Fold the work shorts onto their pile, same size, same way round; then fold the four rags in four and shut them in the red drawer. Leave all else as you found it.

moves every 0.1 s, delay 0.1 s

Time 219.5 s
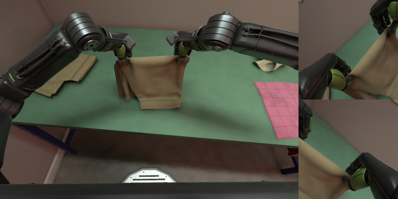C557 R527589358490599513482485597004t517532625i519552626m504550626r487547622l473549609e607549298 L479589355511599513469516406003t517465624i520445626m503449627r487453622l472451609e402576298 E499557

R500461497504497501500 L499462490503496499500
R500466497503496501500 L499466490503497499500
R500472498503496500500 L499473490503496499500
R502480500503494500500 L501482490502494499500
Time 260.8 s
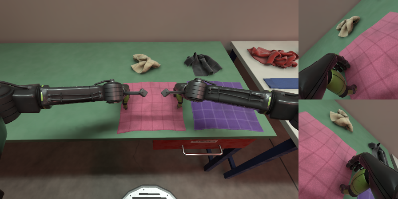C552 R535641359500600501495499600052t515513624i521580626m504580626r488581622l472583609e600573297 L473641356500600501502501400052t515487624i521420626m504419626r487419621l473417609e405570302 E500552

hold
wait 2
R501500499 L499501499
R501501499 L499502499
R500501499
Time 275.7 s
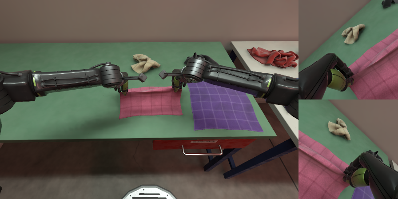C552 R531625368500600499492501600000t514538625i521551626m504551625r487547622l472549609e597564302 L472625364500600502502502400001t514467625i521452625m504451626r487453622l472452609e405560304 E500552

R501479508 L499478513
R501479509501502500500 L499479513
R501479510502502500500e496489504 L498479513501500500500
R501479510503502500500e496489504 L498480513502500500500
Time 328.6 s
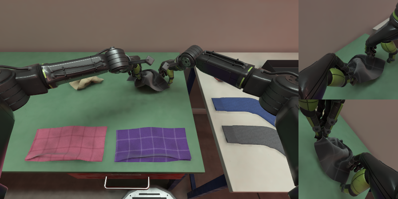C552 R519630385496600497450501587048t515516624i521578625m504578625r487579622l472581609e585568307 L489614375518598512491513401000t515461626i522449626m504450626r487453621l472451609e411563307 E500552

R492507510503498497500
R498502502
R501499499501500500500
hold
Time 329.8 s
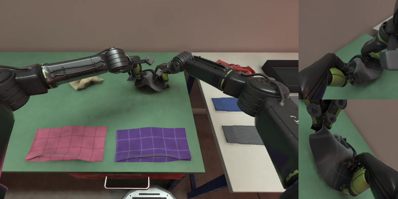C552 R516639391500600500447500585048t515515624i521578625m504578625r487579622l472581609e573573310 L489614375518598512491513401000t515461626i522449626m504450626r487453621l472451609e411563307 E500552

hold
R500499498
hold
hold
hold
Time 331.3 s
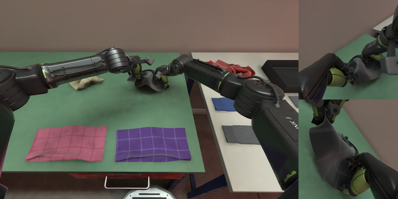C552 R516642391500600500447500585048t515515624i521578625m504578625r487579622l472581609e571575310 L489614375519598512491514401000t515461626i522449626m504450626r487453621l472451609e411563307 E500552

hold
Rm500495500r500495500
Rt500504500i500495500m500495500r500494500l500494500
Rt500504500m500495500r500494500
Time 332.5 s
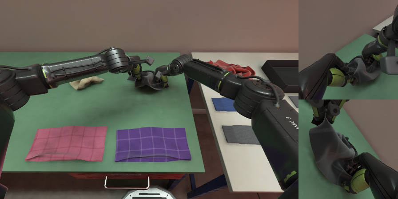C552 R516642391500600500447500585020t515526625i521563625m504560625r487558622l472561609e571575310 L489614375519598512491513401000t515461626i522449626m504450626r487453621l472451609e411563307 E500552

Rt500506500i500495500m500495500r500494499l500495500
Rt500506500i500495500m500495500r500494500l500495500
Rt500506500i500495500m500495500r500495500l500495500
Rt500506500i500495500m500495500r500495500l500495500
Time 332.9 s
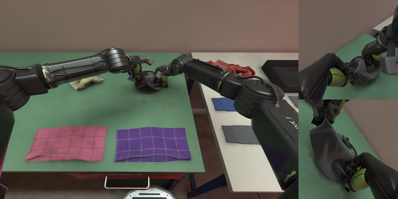C552 R516642391500600500447500585010t515531625i521557625m504555625r487552622l472556609e571575310 L489614375519598512491513401000t515461626i522449626m504450626r487453621l472451609e411563307 E500552

Rt500507500i500495500m500495500r500496500l500495500
Rt500507500i500495500m500494500l500495500
Rt500507499i500494499
Rt500503499i500493498
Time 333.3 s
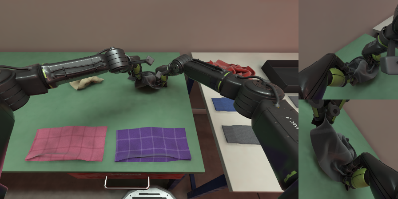C552 R516642391500600500447500585001t515535626i521553626m504550626r487547622l472550609e571575310 L489614376519598512491514401000t515461626i522449626m504450626r487453621l472451609e411563307 E500552

Rt501509497i500495498m500497498
Rt501514496i499494498m500496498
Rt501515496i499494498
hold
Rm501496498
R502502498
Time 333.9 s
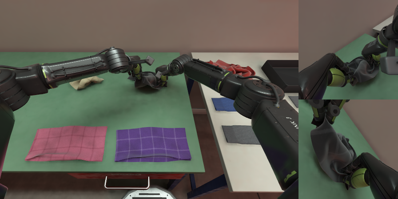C552 R516642391500600501447499585000t515537625i522552626m504549626r487547622l472549609e571575310 L489614375519598512491513401000t515461626i522449626m504450626r487453621l472451609e411563307 E500552

hold
hold
R501502497
hold
R502502497
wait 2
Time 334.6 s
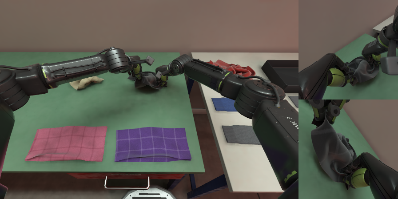C552 R516642391500600501447499585000t515537625i522552626m504549626r487547622l472549609e571575310 L489614375519598512491513401000t515461626i522449626m504450626r487453621l472451609e411563307 E500552

hold
hold
R502502497
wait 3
R502502497
hold
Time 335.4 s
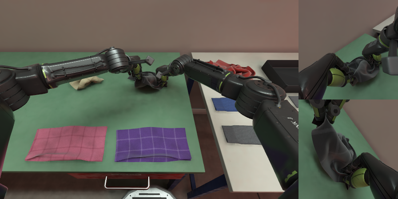C552 R516642391500600501447499585000t515537625i522552626m504549626r487547622l472549609e572575310 L489614375519598512491513401000t515461626i522449626m504450626r487453621l472451609e411563307 E500552

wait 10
Rt501517494i499491496m500495497
Rt501518494i499490496m500494497
hold
Rm501494497
hold
hold
hold
R502494495500502500500
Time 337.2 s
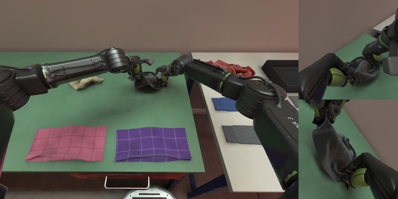C552 R517642390500600500447499585000t515538625i522552626m503550626r487547622l472549609e572575310 L489614375519598512491513401000t515461626i522449626m504450626r487453621l472451609e411563307 E500552

R503485493500505500500
R505473491500508501500 L500498499
R505465488501509502500e521480499 L498497498500500501500
R506462486503510503500 L493495498501501502500
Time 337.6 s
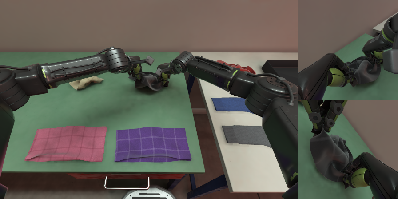C552 R518632386499600501456498590000t515538625i522552626m503550626r487547622l472549609e580569309 L488614375518598512491513401000t515461626i522449626m504450626r487453621l472451609e410563306 E500552

R507464484503511503500 L488493499501502503500
R507465484503511504500 L482489499500501503500
R506465484503511505500 L479487499500501503500
R506465484503511505500 L479485499501501503500
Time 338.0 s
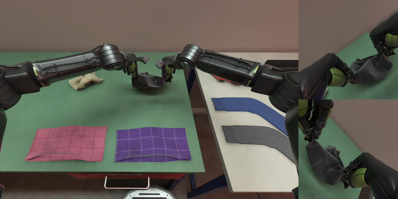C552 R521619381494600507470492595000t515538625i522552626m503550626r487547622l472549609e588564306 L482611375514598512489514402000t515461626i522449626m504450626r487453621l472451609e407561305 E500552

R505465484503510504500 L482483499501501503500
R505464486504509503500e512485495 L487481499502500502500
R505464488505508502500 L491481498503499502500
R504464488506506500500 L494477496505498502500
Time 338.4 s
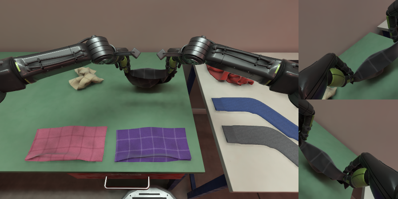C552 R523604375490598514485485598000t515538625i522552626m503550626r487547622l472549609e596560303 L475604375511598514488516402000t515461626i522449626m504450626r487453621l472451609e402557303 E500552

R504464488507505498500 L495474495507496502500e494488497
R504463489508504498500 L495470493508496502500
R504464490508504498500 L496466491508496502500
R504463491507504498500 L496462490508495502500
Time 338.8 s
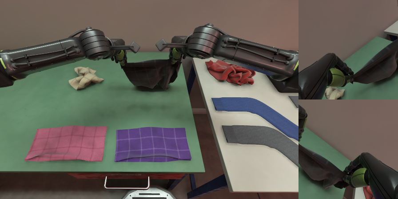C552 R524586371493596528493472596000t517539625i522553626m503549626r487547622l472549609e599553302 L473590373507596527493527404000t515461626i522449626m504450626r487453621l472451609e399551301 E500552

R504463491507505498500e502483499 L496460490508495502500
R504463492508505498500e499481500 L496457489508495502500
R504464493508505498500t499516494 L496456489507495502500t502481493
R504471495506504498500 L496463490506496502500
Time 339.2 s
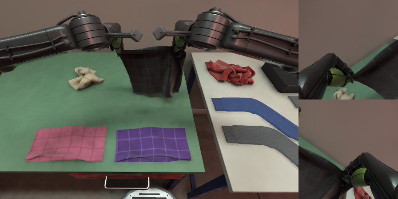C552 R525570368498592539498461592000t518539625i522553626m504548625r487547622l472549609e599546302 L472572369503592538498538408000t515461626i522448626m504450626r487453621l472451609e398544300 E500552

R505478497504503498500 L497472493504497502500e501485499
R504488499 L497486497
L496495499
L496500500500499501500
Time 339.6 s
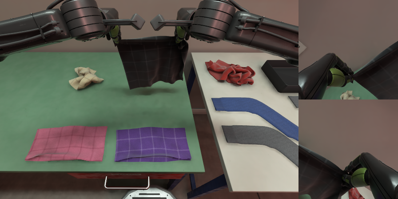C552 R525564368500591542500458591000t519540625i523553626m504547625r487547622l472549609e598543302 L472565368501591542499542409000t515461626i522448626m504450626r487453621l472451609e399540300 E500552

hold
hold
hold
hold
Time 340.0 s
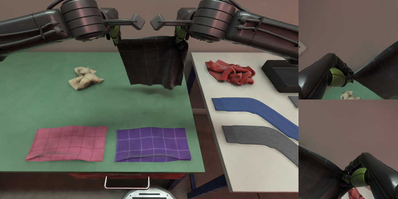C552 R525564368500591542500458591000t519540625i523553626m504547625r487547622l472549609e598543302 L472565368500591542499542409000t515461626i522448626m504450626r487453621l472451609e399540300 E500552

hold
hold
hold
hold
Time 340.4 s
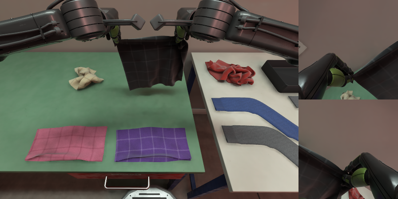C552 R525564368500591542500458591000t519540625i523553626m504547625r487547622l472549609e598543302 L472565368500591542499542409000t515461626i522448626m504450626r487453621l472451609e399540300 E500552

hold
hold
hold
hold
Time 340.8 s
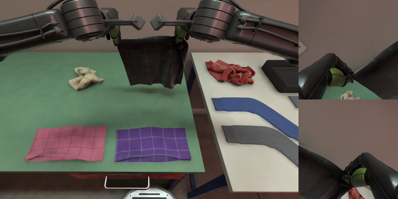C552 R525564368500591542500458591000t519540625i523553626m504547625r487547622l472549609e598543302 L472565368500591542499542409000t515461626i522448626m504450626r487453621l472451609e399540300 E500552

hold
hold
hold
hold
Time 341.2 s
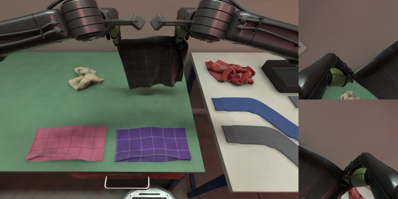C552 R525564368500591542500458591000t519540625i523553626m504547625r487547622l472549609e598543302 L472565368500591542499542409000t515461626i522448626m504450626r487453621l472451609e399540300 E500552

hold
hold
hold
hold
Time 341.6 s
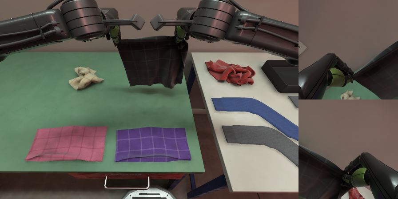C552 R525564368500591542500458591000t519540625i523553626m504547625r487547622l472549609e598543302 L472565368500591542499542409000t515461626i522448626m504450626r487453621l472451609e399540300 E500552

hold
hold
hold
hold
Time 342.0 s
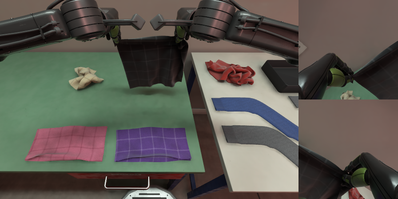C552 R525564368500591542500458591000t519540625i523553626m504547625r487547622l472549609e598543302 L472565368500591542499542409000t515461626i522448626m504450626r487453621l472451609e399540300 E500552

hold
hold
hold
hold
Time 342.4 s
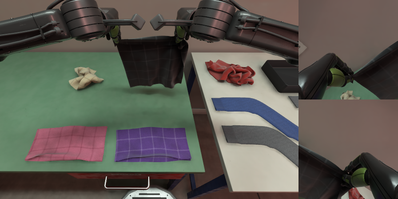C552 R525564368500591542500458591000t519540625i523553626m504547625r487547622l472549609e598543302 L472565368500591542499542409000t515461626i522448626m504450626r487453621l472451609e399540300 E500552

R501501495 L494500495
R497502490 L492500490499499500500
R493504484498500500500 L490501484
R491506480 L489502480498499500500
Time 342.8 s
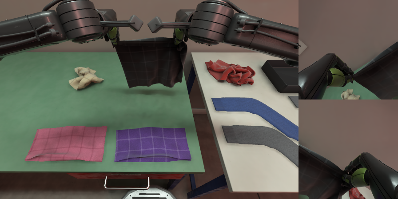C552 R523565364499591542500458591000t519540625i522553626m504547625r487547622l472549609e597543302 L470565364501591542500542409000t515461625i522448626m504450626r487453621l472451609e396541298 E500552

R490508478498500499500 L490504479
R491509479498500499500 L492505479498500501500
R493510480497500500500e495501503 L494506479497500501500
R495511479497500500500e496500502 L496506480497500500500
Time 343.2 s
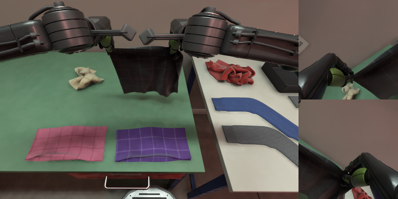C552 R519569355500592539500461592000t518540625i522553626m504547625r487547622l472549609e595544304 L467567355500592539500539408000t515461625i522448626m504450626r487453621l472451609e393541295 E500552

R498512479e498503501 L498507479498500500500
R499512478498500500500e501503500 L500508478498500500500
R500513477497500500500e501504500 L501510478498500500500
R500515478 L500512478498500500500
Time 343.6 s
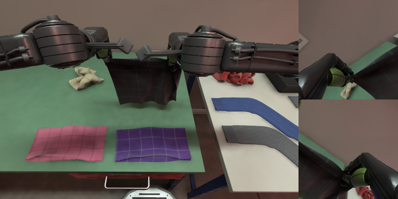C552 R519574346500593537500463593000t518540625i522553626m504547625r487547622l472549609e595545304 L467571346500593537500537407000t515461625i522448626m504450626r487453621l472451609e390542294 E500552

R500517484498500500500 L500514483497500501500
R500519490497500500500 L500517490e499504500
R501521498497500500500 L501520499497500500500
R501522505497500500500 L501521505497500500500
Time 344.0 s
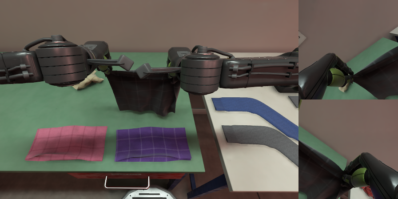C552 R519583341500594533500467594000t518540625i522553626m504547625r487547622l472549609e595549305 L467578341500594533500533406000t515461626i522448626m504450626r487453621l472451609e390545294 E500552

R500520510497500500500 L500520509497500500500
R500518512497500500500 L500518512497500500500
R500516515496500500500 L500516515496500500500
R501514517496500500500 L500514517496500500500
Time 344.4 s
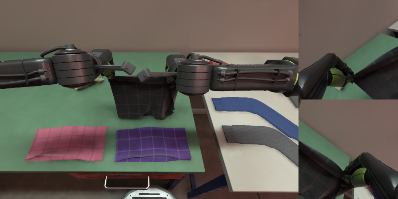C552 R519592347500596528500472596000t518540625i522553626m504547625r487547622l472549609e595554305 L467587347500596528500528404000t515461626i522448626m504450626r487453621l472451609e391549295 E500552

R501513519497499500500e499504500 L500513519497500500500
R501513520497499500500e497502501 L500513520497500500500
R501512521497500500500 L500513520497500500500
R500512520497500500500 L500512520497500500500
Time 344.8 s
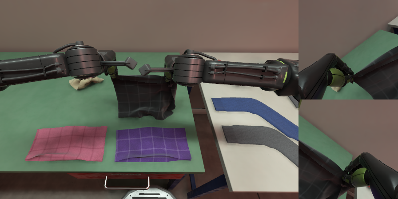C552 R519597354500597523500477597000t518540625i522553626m504547625r487547622l472549609e594555305 L467593354500597523500523403000t515461626i522448626m504450626r487453621l472451609e392551296 E500552

R500512519497500500500 L499512520497500500500e507501506
R501512519497500500500 L500512519497500500500
R501511520497500500500 L500511519497500500500
R501510520497500500500e491502504 L500510519497500500500
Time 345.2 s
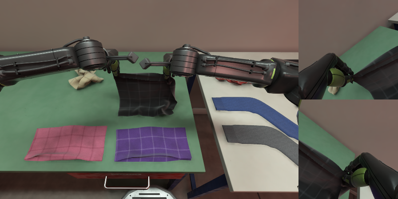C552 R518603364500598518500482598000t518540625i522553626m504547625r487547622l472549609e591558306 L467599364500599517500517401000t515461626i522448626m504450626r487453621l472451609e396552299 E500552

R501511520497500500500e491501504 L500511520497500500500
R501511519497500500500e491502504 L500512520497500500500
R501511519497500500500e491503504 L500512519497500500500
R500510518497500500500 L499510520497500500500
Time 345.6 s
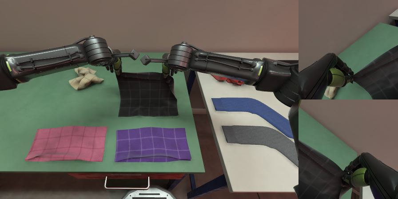C552 R519609372500599513500487599000t518540625i522553626m504547625r487547622l472549609e588559307 L467605372500599512500512401000t515461626i522448626m504450626r487453621l472451609e400554301 E500552

R500509518497500500500 L499510520497500500500
R501510518497500500500 L500511520497500500500
R501510518497500500500 L500511520497500500500
R501510517497500500500 L500511519497500500500
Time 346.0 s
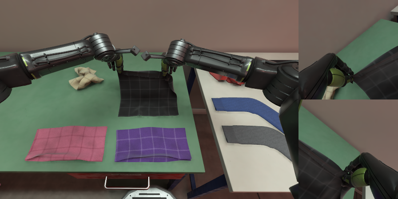C552 R518614381500600507500493600000t518540625i522553626m504547625r487547622l472549609e582561310 L467611382500600506500506400000t515461626i522448626m504450626r487453621l472451609e407557306 E500552

R501511517496500500500 L500512519497500499500
R501511516496500500500 L500512518496500499500
R500509512497500501500 L499509515497500500500
R501506508498500500500 L500506510498500500500
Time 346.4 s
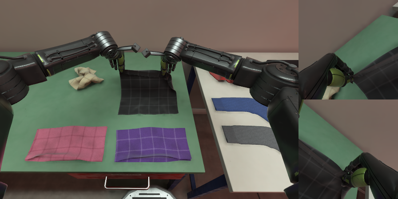C552 R519619387500600501500499600000t518540625i522553626m504547625r487547622l472549609e577563311 L467616390501600501500501400000t515461626i522448626m504450626r487453621l472451609e412559308 E500552

R501502504 L500502504
hold
hold
hold
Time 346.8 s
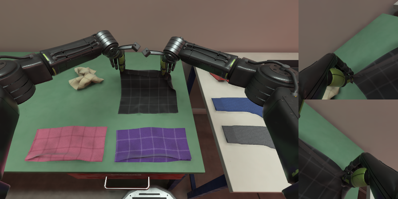C552 R518620389500600500500500600000t518540625i522553626m504547625r487547622l472549609e574564312 L467617392501600500500500400000t515461626i522448626m504450626r487453621l472451609e415560309 E500552

hold
R501497496 L500497495
R500494492500499499500 L499494490
R500491487500498498500 L499491484
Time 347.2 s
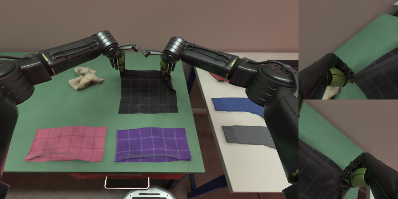C552 R518619388501600500499500600000t518540625i522553626m504547625r487547622l472549609e575563311 L467616390501600500500500400000t515461626i522448626m504450626r487453621l472451609e414559308 E500552

R500490484500497497500 L499491480
R500492482500497497500 L499493478e489494496
R500495482500497497500 L499495478
R500498482500498497500e507495498 L499498478
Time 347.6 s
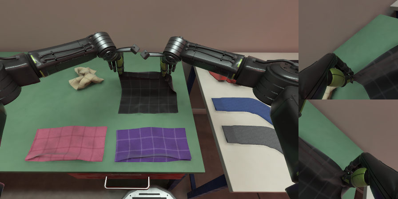C552 R518617382504600500495500600000t518540625i522553626m504547625r487547622l472549609e578562311 L466614382501600500500500400000t515461626i522448626m504450626r487453621l472451609e409558307 E500552

R500500482500498498500 L499501478
R500501481500497498500 L500503477500500501500
R500502480500497497500 L500504477
R500503481500497497500 L500505478
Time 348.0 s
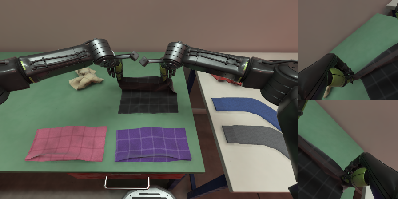C552 R518617373509600501491500600000t518540625i522553626m504547625r487547622l472549609e583561310 L466615372500600500500500400000t515461626i522448626m504450626r487453621l472451609e402558303 E500552

R500504482500497497500 L500506479499500500500
R500506483499497497500 L500508480498500500500
R500507484499497497500 L500510480
R500509484499497496500 L500512481498500500500e495503496
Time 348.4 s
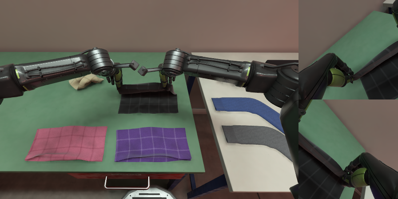C552 R518619367513599501487501599000t518540625i522553626m504547625r487547622l472549609e584561309 L466618364500600499500499400000t515461626i522448626m504450626r487453621l472451609e400559301 E500552

R500511484498497496500 L500513482498500500500
R500512485498497497500 L500513483498500500500
R500512485499497497500 L500514483498500500500
R501513486499497497500e499503500 L500514484498500500500
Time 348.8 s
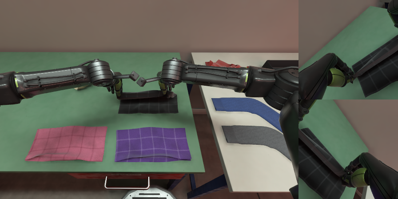C552 R518626359518598499482504598000t518540625i522553626m504547625r487547622l472549609e585564308 L466625355500600496500496400000t515461626i522448626m504450626r487453621l472451609e397562299 E500552

R501513486498498497500 L500515485498500501500
R500511489498498498500 L500512488498500501500
R500508493 L499509492
R501504496 L499505496499500500500
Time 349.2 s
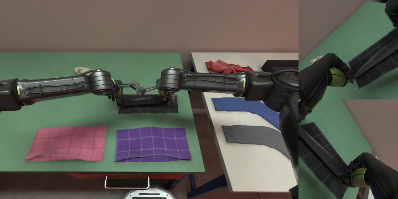C552 R518630355521598498479507598000t518540625i522553626m504547625r487547622l472549609e584565308 L466630351500600493500493400000t515461626i522448626m504450626r487453621l472451609e397565298 E500552

R501501498500500499500 L500501498
hold
hold
R501500500500501502500 L500501500
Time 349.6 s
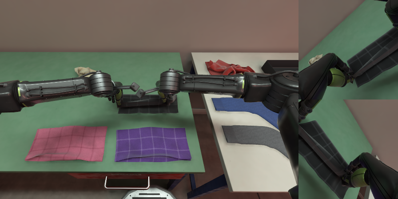C552 R518631355522598498479507598000t518540625i522553626m504547625r487547622l472549609e584566308 L466631350500600493500493400000t515461626i522448626m504450626r487453621l472451609e397565298 E500552

R502503500499503504500 L500505500
R503506500499505506500 L500509499
R502508500499507507500 L500511499
R502509500499507507500 L500510500
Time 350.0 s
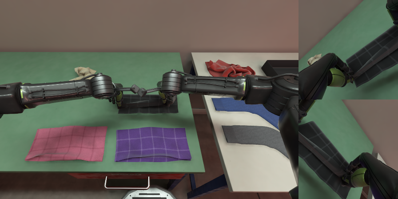C552 R518633355515599495484507598000t518540625i522553626m504547625r487547622l472549609e586567307 L466634350500600493500493400000t515461626i522448626m504450626r487453621l472451609e397567298 E500552

R502509502500506507500 L499509502501500500500e502502501
R502509505501505507500 L500508505
R502508509501505507500 L500507508502500500500
R502507510501504505500 L500506509502500500500
